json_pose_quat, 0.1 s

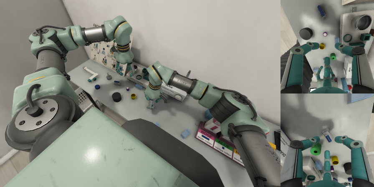R 391 175 67, -1 0 -100, -73 69 1, 47, tips 0 -32 147, 27 16 146, -28 16 146. L 422 381 175, 0 0 -100, 92 40 0, 48, tips 0 32 147, 28 -16 146, -27 -16 147. Base. Camera 86 46 601, 48 34 -81, 58 -82 0
{"right": {"position": [0.391, 0.175, 0.067], "rotation": [0.003, 0.396, -0.918, -0.003], "gripper": 0.047, "thumb": [0.000, -0.032, 0.147], "index": [0.027, 0.016, 0.146], "middle": [-0.028, 0.016, 0.146]}, "left": {"position": [0.422, 0.381, 0.175], "rotation": [0.003, 0.548, 0.836, 0.000], "gripper": 0.048, "thumb": [0.000, 0.032, 0.147], "index": [0.028, -0.016, 0.146], "middle": [-0.027, -0.016, 0.147]}, "base": [0.000, 0.000, 0.000]}

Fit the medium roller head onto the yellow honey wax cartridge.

{"right": {"position": [0.390, 0.176, 0.066], "rotation": [0.002, 0.396, -0.918, -0.003], "gripper": 0.048, "thumb": [0.000, -0.032, 0.146], "index": [0.028, 0.016, 0.146]}, "left": {"position": [0.414, 0.426, 0.130], "rotation": [0.002, 0.548, 0.836, 0.001], "middle": [-0.027, -0.016, 0.146]}}
